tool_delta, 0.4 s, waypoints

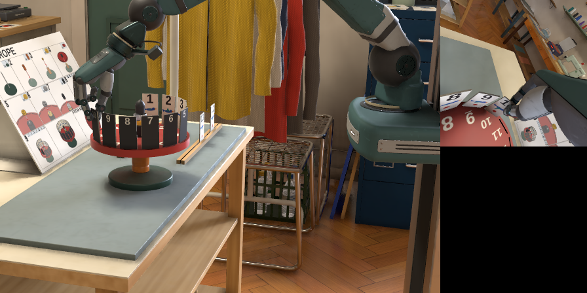R -252 370 1473, -4 99 9, -92 0 -40, 0, tips 15 41 125, 16 55 126, 7 44 69. Camera 541, 1 28 96, 100 -2 0

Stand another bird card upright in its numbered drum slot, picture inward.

R513499498500501500501t500499500i500501500m500500501
